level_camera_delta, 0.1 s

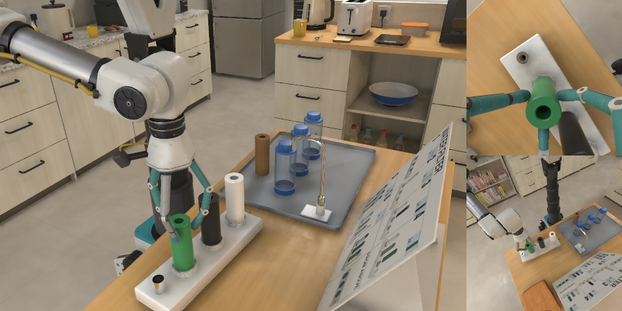R -117 470 577, 0 100 0, 14 0 99, 40, tips 0 -27 199, 22 13 200, -23 12 200. Base. Camera 609, -2 48 88, 100 3 0

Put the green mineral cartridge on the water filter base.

R500502500500500500504t500497500i502501499m497502499 B500500500
